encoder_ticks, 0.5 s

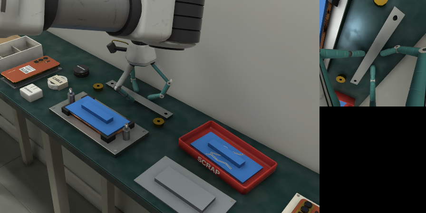R joints 74 13 -103 77 78 -71 66, 608 10 -14, 0 0 -100, 100 3 0, 47, tips 0 -30 168, 26 15 168, -26 15 168. Torso joints 445. Base. Camera -36 -615 623, 62 53 -58, 68 -73 6
2895,2198,874,2923,2934,1245,2796,47,0,-30,168,26,15,168,-26,15,168,445,0,0,2048

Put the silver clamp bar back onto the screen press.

2890,2194,871,2915,2931,1252,2794,38,0,-25,168,21,13,168,-22,13,168,445,0,0,2048
